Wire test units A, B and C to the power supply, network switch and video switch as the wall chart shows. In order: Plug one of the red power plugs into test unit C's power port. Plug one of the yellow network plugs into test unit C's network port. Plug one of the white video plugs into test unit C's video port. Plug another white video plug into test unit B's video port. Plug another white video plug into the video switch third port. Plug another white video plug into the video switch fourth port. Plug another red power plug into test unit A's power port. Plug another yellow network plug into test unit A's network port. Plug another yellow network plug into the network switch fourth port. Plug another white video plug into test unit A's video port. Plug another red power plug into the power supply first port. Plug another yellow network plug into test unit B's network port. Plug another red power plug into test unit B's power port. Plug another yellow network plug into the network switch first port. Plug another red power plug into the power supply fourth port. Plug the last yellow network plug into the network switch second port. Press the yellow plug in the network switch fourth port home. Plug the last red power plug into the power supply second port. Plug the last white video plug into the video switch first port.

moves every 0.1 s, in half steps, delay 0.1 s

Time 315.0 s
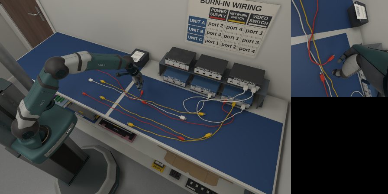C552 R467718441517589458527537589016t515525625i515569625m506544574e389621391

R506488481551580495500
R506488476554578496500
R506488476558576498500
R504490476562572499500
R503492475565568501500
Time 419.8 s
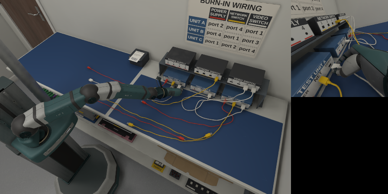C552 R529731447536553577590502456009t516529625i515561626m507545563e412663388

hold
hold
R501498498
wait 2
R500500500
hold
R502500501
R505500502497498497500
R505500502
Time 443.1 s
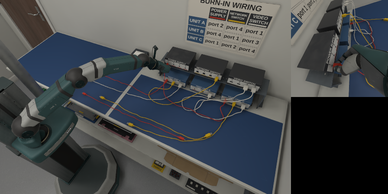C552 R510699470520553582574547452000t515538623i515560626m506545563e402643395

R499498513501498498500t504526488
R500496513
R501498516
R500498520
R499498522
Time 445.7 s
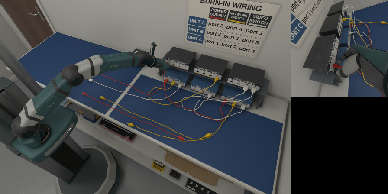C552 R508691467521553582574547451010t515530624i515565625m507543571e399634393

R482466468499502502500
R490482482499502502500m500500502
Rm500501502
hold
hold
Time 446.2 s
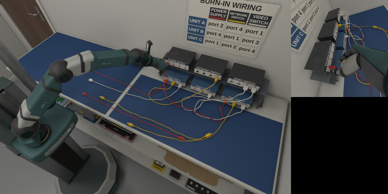C552 R504684460522553582572547450009t515530625i515564625m507543574e394624388

R471506496491488496500t500495500i500505500
R439516490480476491500
R411522484471464487500
R394528482465456484500i500502500
R385532483464452483500
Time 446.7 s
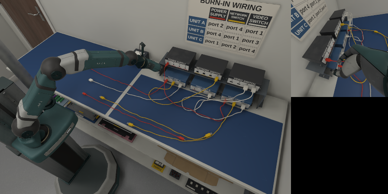C552 R492687458513563577583536457016t515525625i515568625m507544575e388616386

R382534484464450483500
R381534486464448483500
R380534487464446483500
R378534488464444482500
R378534488464444482500
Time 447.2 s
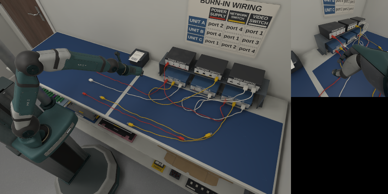C552 R456698451493587550600509498017t515525625i515569625m507544575e370602380

R378534488466442482500
R375536489467440481500
R373536489468438479500
R375536489470436480500
R375536489470436480500
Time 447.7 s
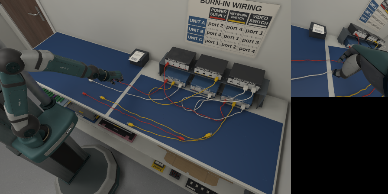C552 R427707446493598519589497546017t515525625i515569625m507544575e359597376

R380534489472436480500
R400528492479446484500
R426522495485460489500
R456512500492478494500
hold
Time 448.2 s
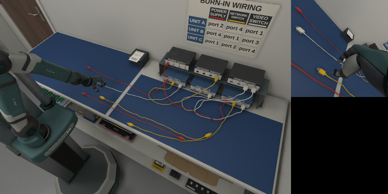C552 R399716441508600496552500586017t515525625i515569625m507544575e350594374

R496500505
hold
hold
hold
R499532497
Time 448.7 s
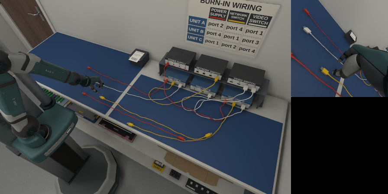C552 R398716441508600495551500586017t515525625i515569625m507544575e350594374

R498564495
R500574496
R498568495
R498552495
R499534497
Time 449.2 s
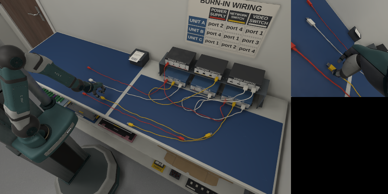C552 R397732440508600495551500586017t515525625i515569625m507544575e360601387

R501516498
R500504500
Rt500499500
hold
Rt501506500i500496500
hold
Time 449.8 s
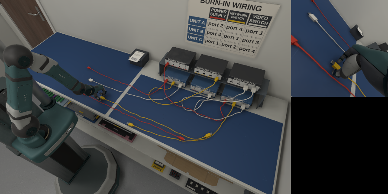C552 R397735440508600495551500586017t515525625i515569625m507544575e361602388

Ri500495500
R500502500t500508499i500495500
Ri500495500
Rt500508499i500495500
Rt501506500i501495500
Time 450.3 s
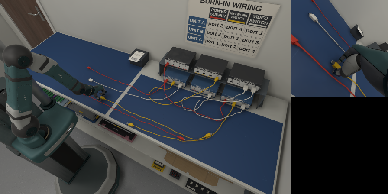C552 R397735440508600495551500586009t514529625i516562626m507544575e361602388

Rt501501500i500499500
Rt501506498i501494498m500500499
Rt501512496i502488496m500500497
Rt502516494i503484494
Rm500500497
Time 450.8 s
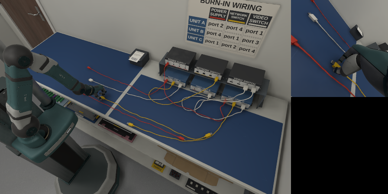C552 R398735440508600496551500586004t515533624i516560626m507544573e361602388

R499498497i502483494m500500497
R498478499i502484494m500500497
R500458500m500500497
R500466500
Rt502515495m500500497
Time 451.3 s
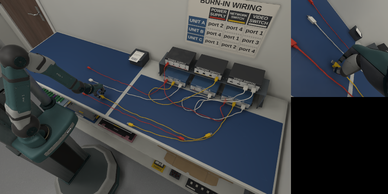C552 R397731440508600495551500586003t515533624i516559625m507544569e358599385

hold
Rm500500497
R499496497
R500470500m500500497
R503440508499502502500
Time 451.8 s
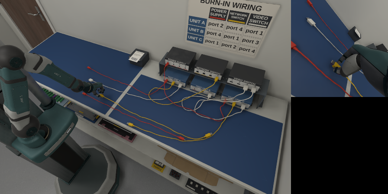C552 R397728440508600495551500586003t515533624i516559625m507544565e355597381

R516434538500510511500
R529448571498520523500
R540468595498528530500
R544480606498532530500
R544484606496534529500
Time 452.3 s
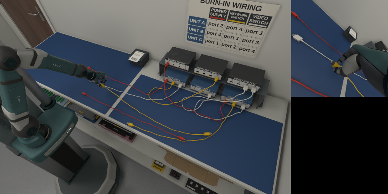C552 R403715454493600494561509578003t515534624i516559625m507544563e355597382

R542486605496536529500
R542486607495536526500
R541486604493538525500
R519494590489548528500
R489504568486556531500
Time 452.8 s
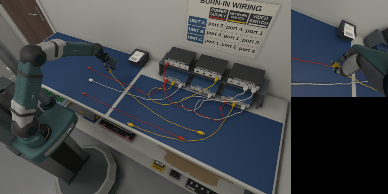C552 R414711485461592496580536548003t515534624i516559625m507544563e369617406

R452514520486552526500
R422524469486544520500
R414536448487534514500
R423552452488528512500
R451570482490516507500
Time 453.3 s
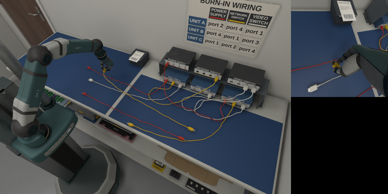C552 R396718484443582505582556506003t515534624i516559625m507544563e364616408

R478574514497502503500
R491558535499496502500
R493536541500494500500
R495516526
R498504510
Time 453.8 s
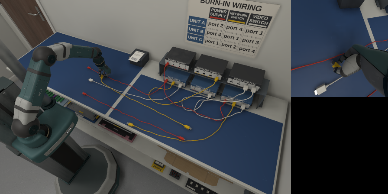C552 R391733489441581503581558503003t515534624i516559625m507544563e365626417

hold
hold
Rt501511497i502488496
Rt500504499i500496499
Rt500499500i500501500
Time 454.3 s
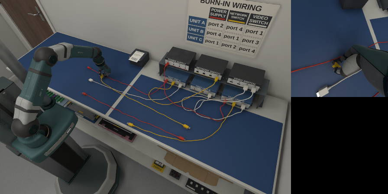C552 R391733490442581503581558503004t515533624i516559625m507544563e365626417

Rt500497500i499503500
Rt501495500i500505500
Rt501491500i500510500m500501503
Rt501494500i500508500m500499504
Rt500496500m499499508
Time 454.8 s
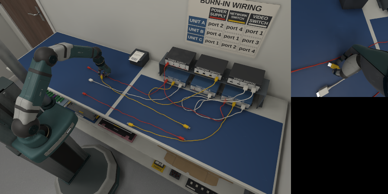C552 R391733490442581503581558503015t515526624i515567625m507545564e365626417

Rm499499508
Rm500500503
R501496498i499503500m500500502
R504476500m500500502
R506456496503502497500
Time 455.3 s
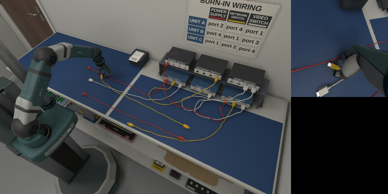C552 R391732490442581503581558503018t515524624i515570625m506543572e365625416

R505458480528506486500i500499500
R501472463553510476500i500499500
R497492453564512470500
R498510451570512468500
R499520453570512468500
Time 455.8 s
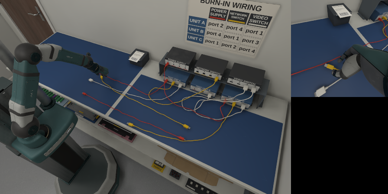C552 R392725484459582540591538516018t515524624i515570625m506543574e360610403

R498522455569510470500
R499520458563510474500
R500518465552508477500
R499514478538504484500
R500508491519502493500
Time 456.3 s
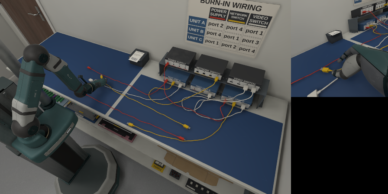C552 R393729474482555582598503520018t515524624i515570625m506543574e364615406

hold
hold
hold
hold
R492506527500496500500
R486512555500492500500
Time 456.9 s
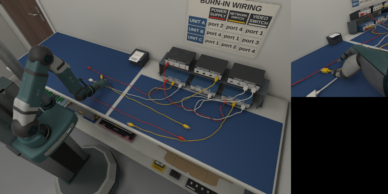C552 R393729474483551584598500520018t515524624i515570625m506543574e366618409

R483518562498490499500
R483518556498492499500
R489522539500494500500
R495524520
R499514508
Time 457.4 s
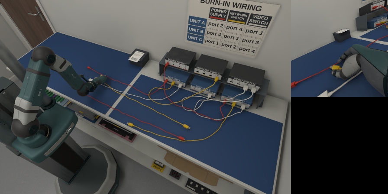C552 R389734488477551583596500527018t515524624i515570625m506543574e364625416

hold
Ri500499500
Rt500504499i501495499m500500499
Rt500506499i501494499m500500497
Rt500507499i501494499
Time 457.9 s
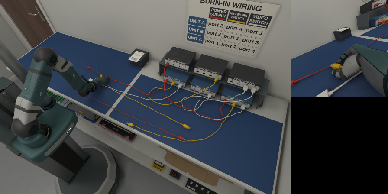C552 R389736489476551583596500527015t515525624i516568625m506543573e365626417

Rt500507499i500494499m500500497
Rt501507499i501493499m500500497
Rt500500501i499500501m500500504
Rt499495501i499505501
Rt500501500i500499500m500501503
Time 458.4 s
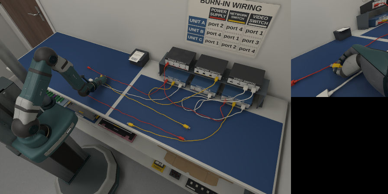C552 R389736489476551583596500527006t516532623i516562625m506543571e365626417

Rt501511497i502489497m500501498
Rt501516496i502484495m500500497
Rm500500497
Ri501487496m500500497
Rt501512496i502487496m500500497
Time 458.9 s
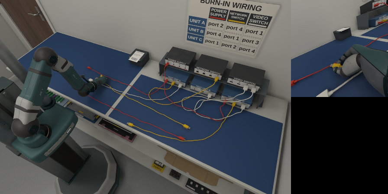C552 R389736489476551583596500527003t515534623i516560624m506544570e365626417

R500494500t501513496m500500497
R500466500m500500497
R504434500
R524410504500504500500m500500497
R553406513500508500500
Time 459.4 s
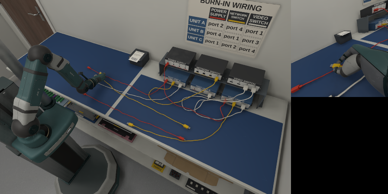C552 R390726489477551583596500527003t515534623i516560624m507544566e363620413

R587428522499514502500
R615454522499518502500t502513496m500501498
R631470507500520500500
R633480483502522501500
R629488453502524501500
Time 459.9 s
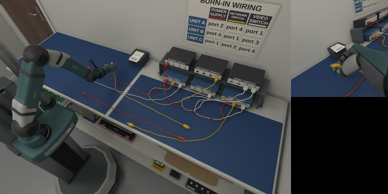C552 R421711492491551586600502510003t515534623i516560624m507545563e369614402

R624498431501526503500
R620502420501526503500
R619502418502526501500
R614504418500524500500
R611504421500522500500
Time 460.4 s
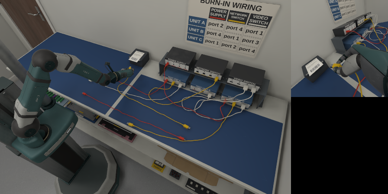C552 R451710475508550586599503489003t515534623i516560624m507545563e378615396

R592504432500520500500
R567502449500514500500
R537502471500508500500
hold
hold
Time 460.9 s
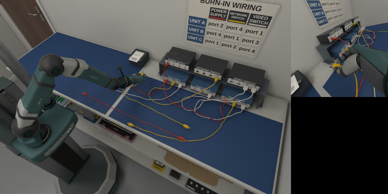C552 R469711463519550585597504476003t515534623i516560624m507545563e386618391

hold
hold
hold
B504500500
B515500499
B530500498
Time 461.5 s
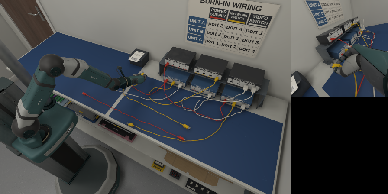C552 R470711462519550584597504476003t515534623i516560624m507545563e386618391

B543500496
B552500496
B554500496
B550500496
B542500496
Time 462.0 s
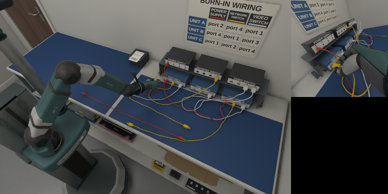C552 R496711446520550584597504475003t515534623i516560624m507545563e411618376

B529500497
B513500499
hold
hold
hold
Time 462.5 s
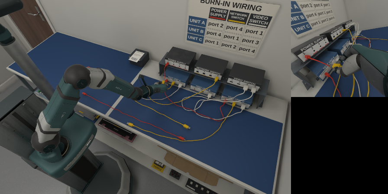C552 R502711442520550584597504474003t515534623i516560624m507545563e418618372

hold
hold
hold
hold
hold
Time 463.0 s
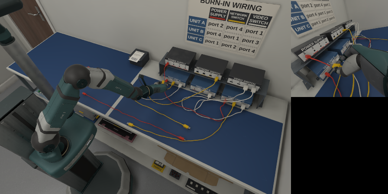C552 R502711442520550584597504474003t515534623i516560624m507545563e418618372

R526502490500504500500
R557506480500508500500
R583510472499512502500
R600512464499514502500
R609512459497514501500
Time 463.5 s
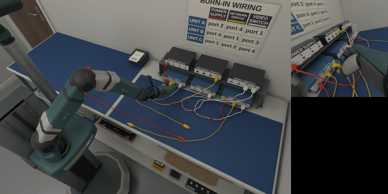C552 R519713436526550582594505467003t515534623i516560624m507545563e425624370

R612514456497514501500
R613514455500514500500
R613514455500514500500
R610522456497512501500
R601534460497510501500
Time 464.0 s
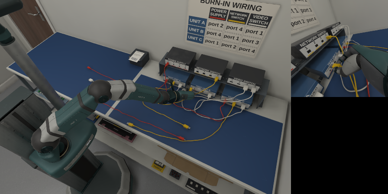C552 R550718426535552578590505456003t515534623i516560624m507545563e438642367

R568554476500506500500t501514495i502486495
R534566498
R519552515501500498500
R515530524501498498500
R510512518
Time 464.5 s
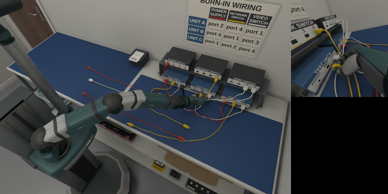C552 R561730426536552577589505455003t515534623i516560624m507545563e444659368

hold
R500500500500500500500
hold
hold
R499502502504502502500
R501502503506504505500
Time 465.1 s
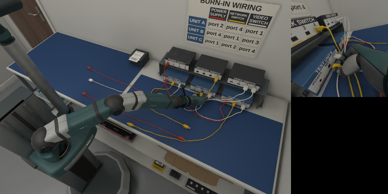C552 R561731428536552578589506455003t515534623i516560624m507545563e444663369

R502502505
R502500505
R502500505502500501500
R502500505
R502500505
